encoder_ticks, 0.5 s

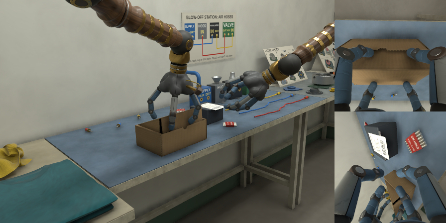R joints 76 79 -139 123 -26 -33 -17, 604 -261 130, 75 36 -56, -59 74 -33, 50, tips 0 -35 179, 35 0 179, 0 35 179, -34 0 179. L joints 26 80 -114 104 61 -69 43, 637 25 116, 21 1 -98, -70 70 -14, 118, tips 0 68 179, 68 0 179, -2 -69 178, -69 -3 179. Torso joints 465. Base. Camera -164 712 436, 74 -61 -27, -65 -76 -4
2908,2944,466,3447,1748,1673,1857,50,0,-35,179,35,0,179,0,35,179,-34,0,179,2346,2958,751,3233,2737,1262,2538,118,0,68,179,68,0,179,-2,-69,178,-69,-3,179,465,0,0,2048

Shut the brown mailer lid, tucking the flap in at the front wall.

2814,2922,446,3423,1820,1405,1767,50,0,-35,179,35,0,179,0,35,179,-34,0,179,2352,2937,745,3236,2757,1259,2530,115,0,68,179,67,0,179,0,-66,179,-67,0,179,465,0,0,2048
